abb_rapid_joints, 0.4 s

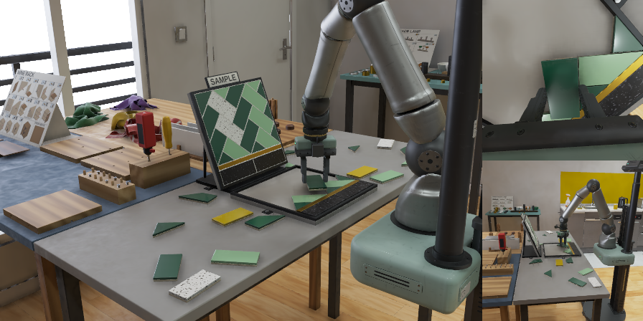R joints -18 23 -35 129 23 34 11, 411 -86 51, 0 0 -100, -72 -69 0, 50. Torso joints 523. Base. Camera -408 1122 581, 64 -70 -31, -74 -67 -3
MoveAbsJ [-18.1,22.5,-35.4,129.3,23.4,34.4,11.2], vmax, fine, tool0;
g_MoveTo 50.0;
Set_torso [522.7];
Set_base [0.0,0.0,0.0];

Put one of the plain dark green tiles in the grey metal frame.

MoveAbsJ [-17.4,23.3,-34.6,129.4,24.3,33.5,10.4], vmax, fine, tool0;
g_MoveTo 40.0;
Set_base [0.0,0.2,0.0];
